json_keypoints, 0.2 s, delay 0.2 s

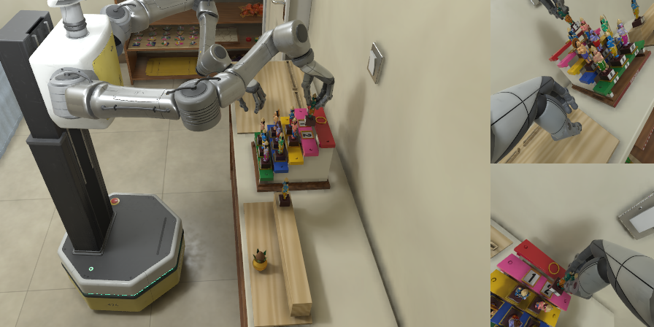R 786 -93 290, -9 -15 -99, 99 10 -10, 7, tips 16 38 134, 25 62 135, 7 60 135, -11 56 131. L 590 124 101, 20 -7 -98, -93 31 -21, 27, tips 15 -29 134, 25 -72 135, 6 -73 135, -11 -73 131. Base. Camera 605 -1189 1045, -2 73 -68, 100 4 1
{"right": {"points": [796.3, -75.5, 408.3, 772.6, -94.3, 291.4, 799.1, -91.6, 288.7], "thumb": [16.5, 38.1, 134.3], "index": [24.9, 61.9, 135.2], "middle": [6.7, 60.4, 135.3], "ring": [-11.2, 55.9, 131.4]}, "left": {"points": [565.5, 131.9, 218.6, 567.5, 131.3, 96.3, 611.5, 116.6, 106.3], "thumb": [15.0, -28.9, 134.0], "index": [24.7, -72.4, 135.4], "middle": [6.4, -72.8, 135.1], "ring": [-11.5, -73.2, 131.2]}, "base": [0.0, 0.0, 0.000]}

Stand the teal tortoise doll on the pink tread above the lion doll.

{"right": {"points": [799.0, -77.0, 402.2, 776.5, -95.8, 285.4, 796.1, -92.6, 282.8], "thumb": [15.5, 50.1, 130.3], "index": [24.1, 56.7, 133.5], "middle": [5.7, 53.5, 132.3], "ring": [-11.2, 55.3, 131.3]}, "left": {"points": [565.5, 131.6, 218.6, 567.6, 131.1, 96.3, 611.4, 116.5, 106.2], "thumb": [14.7, -28.2, 134.1], "index": [24.7, -71.9, 135.6], "middle": [6.4, -72.0, 135.6]}}
